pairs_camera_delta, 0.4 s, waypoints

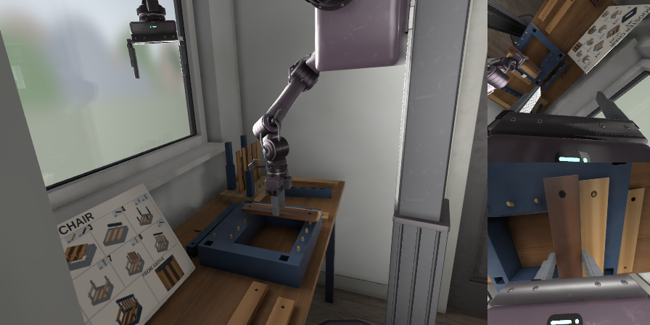R 118 154 967, 8 95 29, 41 -29 86, 50. L -221 -240 761, 8 95 29, -97 14 -20, 110. Base. Camera 546, -7 -96 -29

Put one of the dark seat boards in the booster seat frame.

R: position x=+0 y=+2 z=+1 rotation rx=-0.2 ry=-0.1 rz=+0.2 grip=-10 | L: position x=+1 y=-1 z=+1 | base forward=+0 left=+0 turn_left=+0.0
